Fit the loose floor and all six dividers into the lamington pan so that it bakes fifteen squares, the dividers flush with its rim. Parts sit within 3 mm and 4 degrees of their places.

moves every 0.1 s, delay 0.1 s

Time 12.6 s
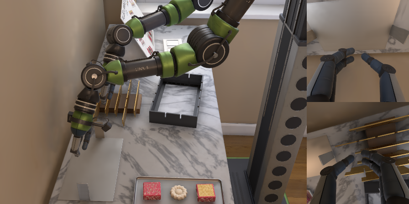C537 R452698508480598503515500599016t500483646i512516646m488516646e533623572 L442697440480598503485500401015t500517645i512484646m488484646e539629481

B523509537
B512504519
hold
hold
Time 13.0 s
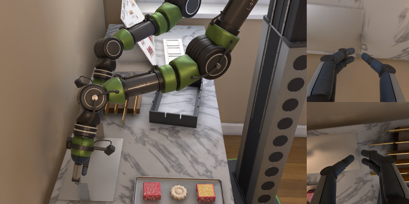C537 R450697490479598502505500600016t500483646i512516646m488516646e527624565 L446697422479598501494500400015t500517645i512484646m488484646e539630474

hold
hold
hold
hold
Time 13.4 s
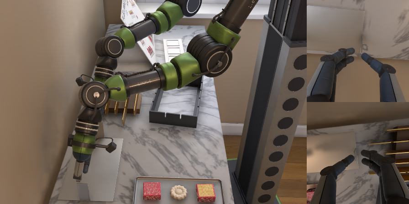C537 R450697492479598501506500600016t500483646i512516646m488516646e526623564 L447696424479598501494500400015t500517645i512484646m488484646e538629474

hold
hold
hold
R505497499 L505497499
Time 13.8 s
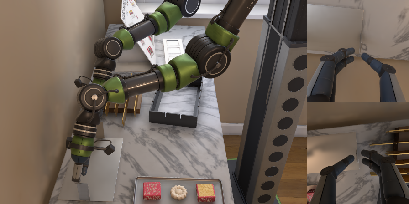C537 R450697491479598501506500600016t500483646i512516646m488516646e526623565 L446697423480598501494500400015t500517645i512484646m488484646e538629474

R507496496 L508497495
L507498494
R504498498
hold
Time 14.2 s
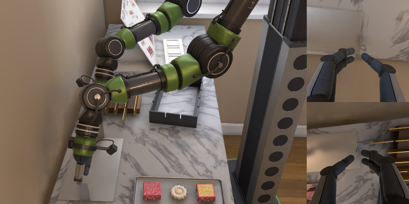C537 R451696490479598501506500600016t500483646i512516646m488516646e527624564 L448696421479598501494500400015t500517645i512484646m488484646e539630474

hold
hold
R501509501t500502499i500499500m500499500 L501508501t500499500i500501500m500501500
R501518500t500507498i500496499m500496499 L501518500500499500500t500493498i500505499m500505499
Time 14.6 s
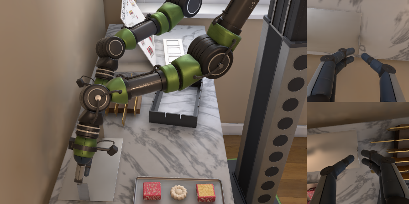C537 R451696490479598501506500600016t500483646i512516646m488516646e527624564 L448696421479598501494500400015t500517645i512484646m488484646e539630474

R501523500t500503499i500499500m500499500 L501524500t500498499i500502499m500502499
R500520500t500507497i500495498m500495498 L501521500t500492497i500506498m500506498
R501515501t500502501i500496501m500496501 L501515501t500498502i500503501m500503501
R501508501i500497501m500497501 L501508501t500499502
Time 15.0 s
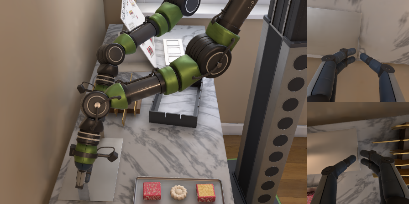C537 R451704489479598501506500600006t500489643i512512645m488512645e524621562 L448704421480598501495500400005t500511643i512489645m488489645e537629473

R502503502t500500502i500497501m500497501 Lt500499502i500502501m500502501
Rt500503501i500495500m500495500 Lt500496500i500504500m500504500
R501499502500499500500t500504500i500495500m500495500 Lt500495500i500505500m500505500
Rt500505500i500495500m500497500 L501499501t500500499
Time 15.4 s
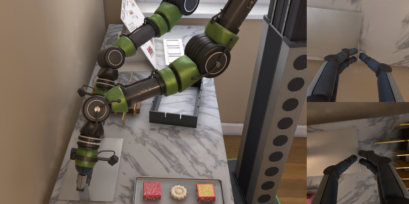C537 R451705490479598501506500600001t500490646i512509647m488509647e524621562 L448705421480598501495500400001t500510646i512491646m488492646e537629473

Rt500510495i500492496m500492496 Lt500493497i500505498m500505498
Rt500521487i500483491m500483491 Lt500481489i500513493m500513493
Rt500529480i500476486m500476486 L501499501t500471482i500521488m500521488
R501497501 L501497501t500470480i500522487m500522487
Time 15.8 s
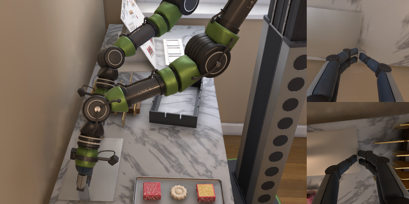C537 R451706490479598501505500600000t500493645i512507646m488507646e524620561 L448705421480598501495500400000t500508645i512493646m488493646e537629473

R501488501m500476487 L502488502t500471481
R502477502 L502477503t500472482
R505466505 L504466506
R510460510500501500500 L508460511500501500500
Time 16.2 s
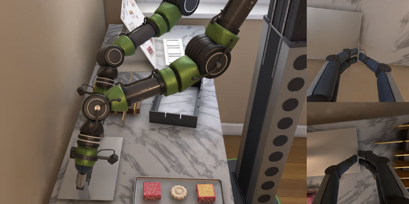C537 R451700490479598501505500600000t500493644i512507646m488507646e526623563 L448700421479598501495500400000t500507644i512494646m488494646e539630473

R518459520500501499500 L515460520500501499500
R525462529500502498500 L522464529500502498500
R534473539500502497500 L530475540501502497500
R540482546500502497500 L535485547501502497500
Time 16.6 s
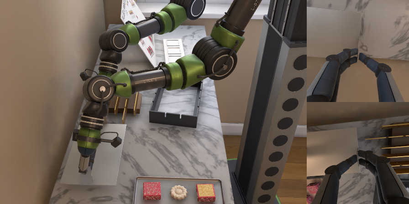C537 R457689496480598502506500600000t500493644i512507646m488507646e535631572 L453689427481598501494500400000t500507644i512494646m488494646e547635479

R544490551501502497500 L538492551501502497500
R546492552501503497500 L539496553501503496500
R546494552501503496500 L540496553501503496500
R546495552501503496500 L540497553501503496500
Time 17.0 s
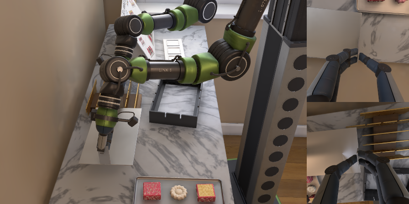C537 R471686512484599503509499600000t500493644i512507646m488507646e549639586 L465686444484599503491501400000t500507644i512494646m488494646e560640486

R545495552501502496500t500527482i500476486 L539497552501502496500
R545495552501502496500 L539497553501502496500
R545494552501503496500 L539497553501503497500
R546495552500503496500 L540497553501503497500
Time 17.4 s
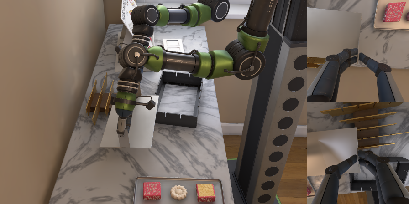C537 R486684530488599504511497599000t500493644i512507646m488507646e564643599 L478686461488599504489502401000t500507644i512494646m488494646e573642492

R546495552500503496500 L540497552501503497500
R546495551500502496500 L540497552501503496500
R545495551501502497500 L539497552500503496500
R545495551501502497500 L539498552501502496500
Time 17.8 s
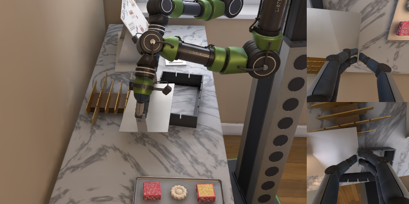C537 R501683547492600504514497599000t500493644i512507646m488507646e581642610 L491685479492600504485503401000t500507644i512494646m488494646e585643493

R545495551501503496500 L539498552501502496500
R545495551501503496500 L539497552501502496500
R545496550501503496500 L538497551501503496500
R542497547500502497500 L536499548501503496500
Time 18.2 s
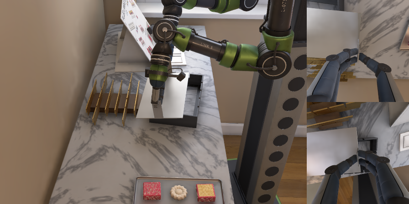C537 R516681564496600505517495598000t500493644i512507646m488507646e600636617 L504684496496600505483504402000t500507644i512494646m488494646e593642490

R535500538500502497500 L530501538
R526502527 L522503528
R515503515 L512503515
L505502507
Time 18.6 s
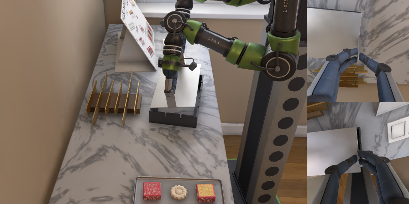C537 R527681576499600505519495598000t500493644i512507646m488507646e613631616 L514685509498600505481505402000t500507644i512494646m488494646e595642487

hold
L500500500500501499500
hold
hold
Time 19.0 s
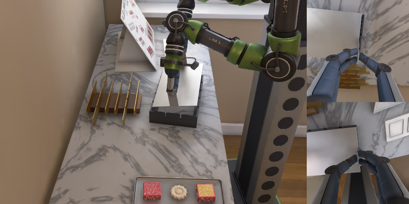C537 R527682577499600506519495598000t500493644i512507646m488507646e614630616 L514685510499600506480505402000t500507644i512494646m488494646e595642487

hold
hold
Lt500473483i500523487
R500499499 L500500499
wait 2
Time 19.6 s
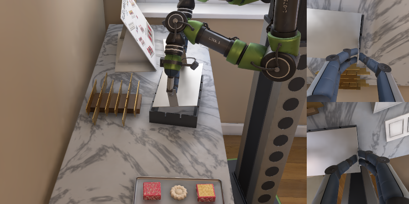C537 R527682577499600506519495598000t500493644i512507646m488507646e614630616 L514686510500600506480505402000t500507644i512494646m488494646e595642487

L501499499
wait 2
R500503500500500499500 L499502500500500499500
R499506501 L498505501
R499508501 L498508501499500499500
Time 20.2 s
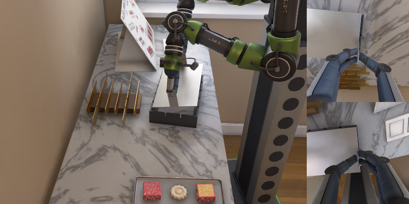C537 R527683577500600506519494598000t500493644i512506646m488507646e613631616 L514686510500600506480506402000t500507644i512494646m488494646e594642487

R499508501499500499500 L499508500499500499500
R500507498 L500507498
R499505496 L499506496
R500505495 L499505495
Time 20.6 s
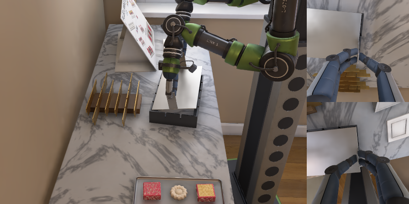C537 R527686577501600505519495598000t500493644i512506646m488507646e612631615 L514689509501600505480505402000t500507644i512494646m488494646e594642488

R500504496 L499505496
R500505498t500527483i500476486m500476486 L499505498
R499506498 L500506498
R499509499 L500508498
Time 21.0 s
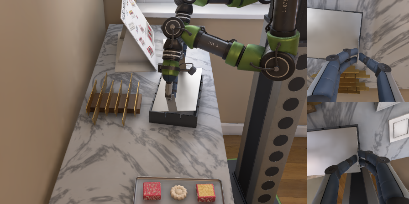C537 R527687576501600505519495598000t500493644i512507646m488507646e612631616 L513691509501600505480505402000t500507644i512494646m488494646e594642488

R499511500499500500500 L500510499
R500515501498500500500 L500513501498500500500
R500519503497500501500 L500513502497500501500t500474484i500524486m500523487
R501520504496500501500 L500510504496500501500
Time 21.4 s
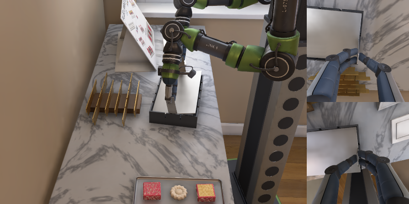C537 R526692577501600504519496598000t500493644i512506646m488507646e612631614 L513695509501600504480504402000t500507644i512493646m488494645e594642488

R502519504496500502500 L502510504496500502500
R505518502498500505500 L505511502498500505500
R508517501500500509500 L508513501500500509500
R511516499502500512500 L511514499502500512500
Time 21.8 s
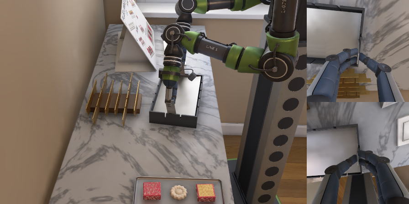C537 R527699577496600501519500598000t500493644i512506646m488507646e616630613 L514699510496600501480500402000t500507644i512494646m488494645e595642486

R512514499502500513500 L512515498502500513500
R510513499502500512500 L510514498502500511500
R507511499501500509500 L507512498502500508500
L504508499501500505500
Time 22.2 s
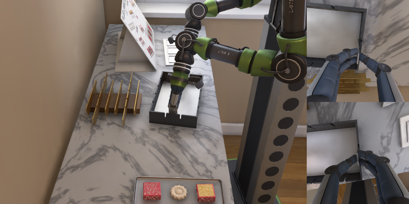C537 R530704577483598503519500598000t500493644i512506646m488507646e620625622 L517703510483599503480500402000t500507644i512494646m488494645e603640481

hold
hold
hold
R500500500t500521488i500481490m500482490 Lt500480489i500518490m500518491
Rt500507497i500493497m500493497 L500499500t500493497i500507497m500506497
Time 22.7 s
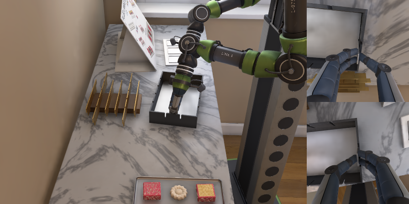C537 R530705577481598503519500598000t500492644i512507646m488507646e620625624 L517704509481598503480500402000t500508644i512493646m488493646e604639480

R500499500t500499500i500501500m500501500 Lt500501500i500499500m500499500
R500498500t500498500i500502500m500502500 L500498500t500502500i500498500m500498500
R500496500t500497500i500503500m500503500 L500496500t500503500i500497500m500497500
R500492500t500497500i500504500m500504500 L499492500i500497500m500497500
R500484500 L496485501500502500500t500502500
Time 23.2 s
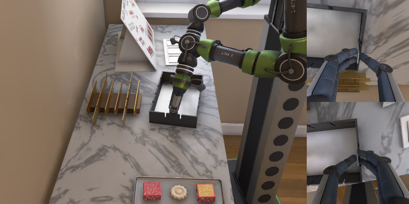C537 R530703577481598503519501598004t500489645i512510646m488510646e621624623 L517703509481598503480500402004t500511645i512490646m488490646e604639480

R499475501501501499500t500498500i500503500m500503500 L490481504500506499500t500502500i500497500m500497500
R491464506501503498500t500498500i500502500m500502500 L473484512500516498500t500502500
R481459512501505495500i500502500m500502500 L456492519499526496500t500502500i500498500m500498500
R466466523501509490500t500498500 L441499525499534495500t500502501m500498501
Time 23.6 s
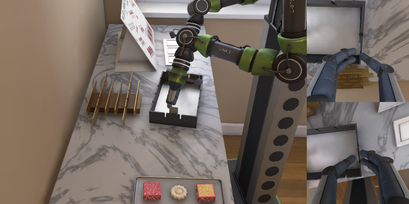C537 R528693579483598504522500598009t500486645i512513646m488513646e622624620 L510698513484599506466500406009t500513645i512487646m488488646e599641483

R454478533501512486500 L435502526498538495500
R449487544499516485500 L433502527498539496500
R450491552497518485500 L433502527498539496500i500499500
R456491558495519487500 L434502529497538496500
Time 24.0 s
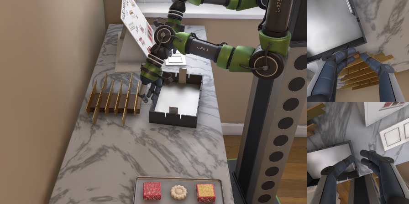C537 R513687591499600504537496593011t500485645i512514646m488514646e606635600 L488699522494599509429502429011t500515646i512487646m488486647e583643493

R463491562494520489500 L435502529497538497500
R472491566495520492500 L435501529496539498500
R481491568495521495500 L436501529496539498500
R491491570497520498500 L438501528496538499500
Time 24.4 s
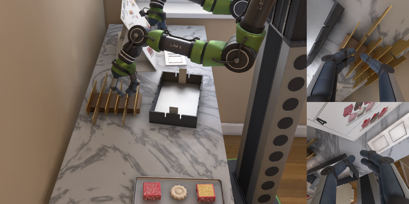C537 R502684612510599496557498582012t500485645i512514646m488514646e585641595 L466700531502600505406503467012t500515646i512486646m488486647e562640501

R500491569499520500500 L441502527497535499500
R509491569502519502500 L452504521497529500500
R516491567504519503500 L465505515498521500500
R523492564505518505500 L482505509499512501500
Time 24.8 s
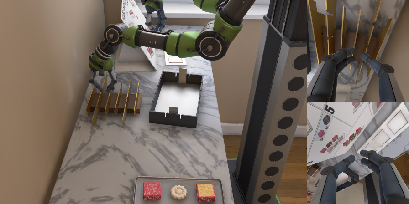C537 R503681636507599493574499567012t500485645i512514646m488514646e577642596 L449702539504600500400504501012t500515646i512486646m488486647e544633508

R528493559506516506500 L493502504
R527497547506512505500
R521501534506509503500
R512503519
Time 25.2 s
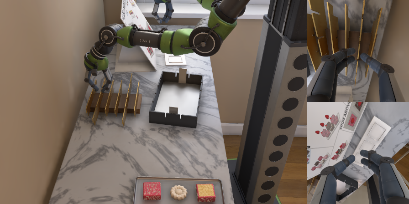C537 R511680653501600498584501554012t500485645i512514646m488514646e574642595 L447702540503600499400503506012t500515646i512486646m488486647e542632509

hold
hold
hold
R501499499500500501500
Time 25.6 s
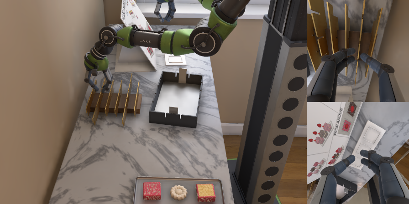C537 R512681655501600500585500553012t500485645i512514646m488514646e574642594 L447702540503600499400503506012t500515646i512486646m488486647e542632509

hold
hold
hold
hold
hold
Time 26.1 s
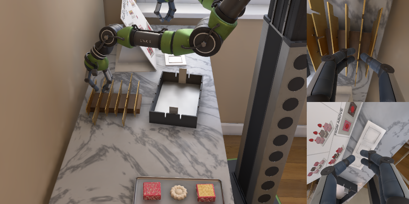C537 R512681655500600500585500553012t500485645i512514646m488514646e574642594 L447702540503600499400503506012t500515646i512486646m488486647e542632508

R501499498
hold
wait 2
L500507499
L500514499
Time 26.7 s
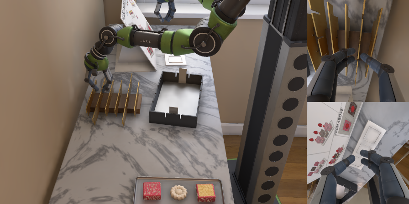C537 R512681655500600500585500553012t500485645i512514646m488514646e574642594 L447702540503600499400503506012t500515646i512486646m488486647e542632509

L500517499
L500515499t500495500i500503500m500505500
L500510499500501500500i500504500
L501506499t500495500m500506500
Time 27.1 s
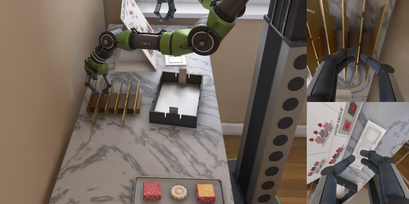C537 R512681655500600500585500553012t500485645i512514646m488514646e574642594 L446708540503600499400504506008t500513646i512487646m488488647e541631509

L501503500t500495500i500504501m500506500
Lt500495500i500504501m500505500
Lt500499500i500505500m500501500
Lt500494497i500505498m500506497
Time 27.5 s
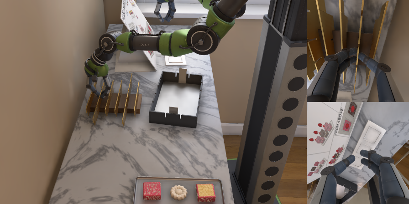C537 R512681655500600500585500553012t500485645i512514646m488514646e574642594 L446709540504600499400504507000t500509646i512491647m488492648e540631509

Lt500482490i500513493m500516492
L501498499t500472482i500521488m500523487
L501489499t500470480i500523487m500526486
L501479499
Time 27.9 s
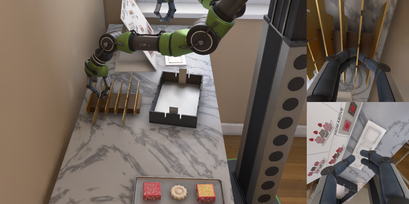C537 R512681655500600500585500553012t500485645i512514646m488514646e574642594 L446709540504600499400504507000t500507645i512493646m488493647e540631509

L504468500
L510462500m500526485
L524465501500501499500
L539472501500502498500
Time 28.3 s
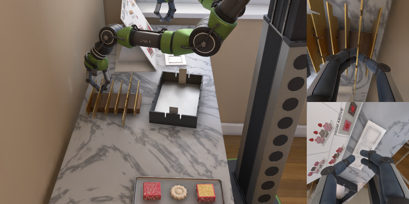C537 R512681655500600500585500553012t500485645i512514646m488514646e574642594 L448699540503600499400503507000t500506644i512493646m488493647e545634508

L554483502500503498500
L562491503500503498500
L567497504500503497500
L568499504500503497500
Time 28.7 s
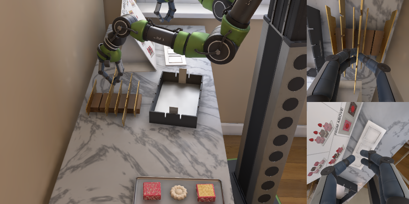C537 R512681655500600500585500553012t500485645i512514646m488514646e574642594 L465694541505600499401505510000t500506644i512493646m488493647e561640503

L569500504500504497500
L569500503499504497500
L569500503499504497500
L568500503500504497500
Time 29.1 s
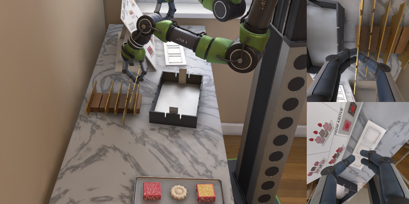C537 R512681655500600500585500553012t500485645i512514646m488514646e574642594 L488694543508600498401508514000t500506644i512493646m488493647e577643496

L566500503500503497500
L562501503500503497500
L550503503
L536506502500502498500
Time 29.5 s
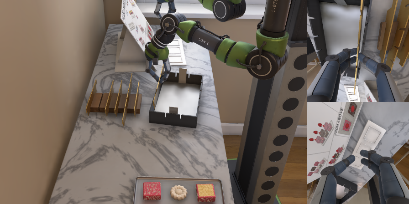C537 R512681655500600500585500553012t500485645i512514646m488514646e574642594 L509694544510599498402510518000t500506644i512493646m488493647e589642487

R501499500 L520505501
Lt500472482i500523487
L503500500
hold
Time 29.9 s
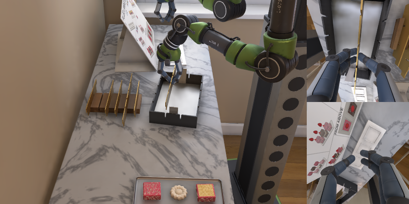C537 R512680655500600500585500553012t500485645i512514646m488514646e574642594 L516695544511599497403512519000t500506644i512493646m488493647e591642485

hold
L501506499502501500500
L501512500504501500500
L501517499505501499500
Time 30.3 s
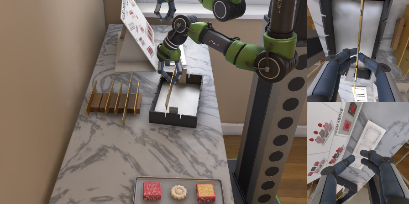C537 R512680655500600500585500553012t500485645i512514646m488514646e574642594 L516696545512599498403512520000t500506644i512493646m488493647e592642485

L500517498506501499500
L500514495
L500510494
L501508495
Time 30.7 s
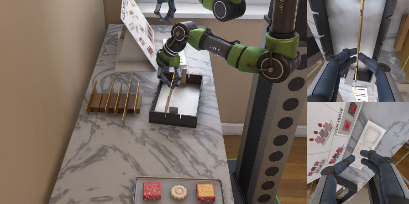C537 R512680655500600500585500553012t500485645i512514646m488514646e574642594 L516702544513599504403512521000t500506644i512493646m488493647e594642484

L501508498499500501500
L501509499497500501500
L501510500496500501500
L501511501495500501500
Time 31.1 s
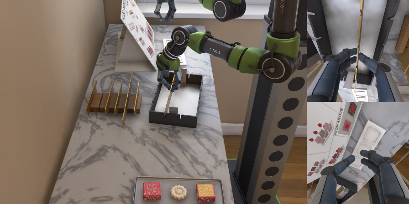C537 R513681655500600500585500553012t500485645i512514646m488514646e574642594 L516704544512599503403511521000t500506644i512493646m488493647e593642484

L502512501496500501500
L501512500497500501500
L501510500
hold
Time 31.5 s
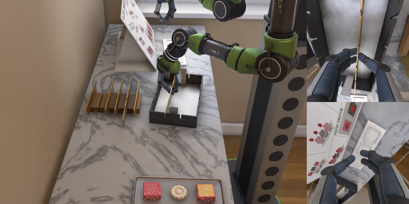C537 R512681655500600500585500553012t500485645i512514646m488514646e574642594 L516709544511599498403511521000t500506644i512493646m488493647e591642485

hold
L501500500500500500500
hold
hold
Lt500485492i500512494m500514493
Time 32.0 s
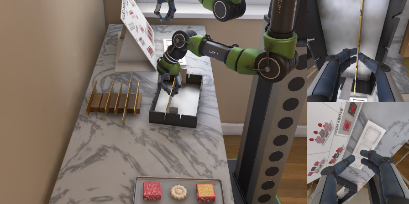C537 R512680655500600500585500553012t500485645i512514646m488514646e574642594 L516710544511599498403511521000t500507644i512493646m488493647e591642485

Lt500501500i500501500m500501500
L501499499t500502500i500499500m500499500
L501498499t500502500i500498500m500497500
L501496499t500502500i500496500m500496500
L500492500t500505500i500495500m500494500
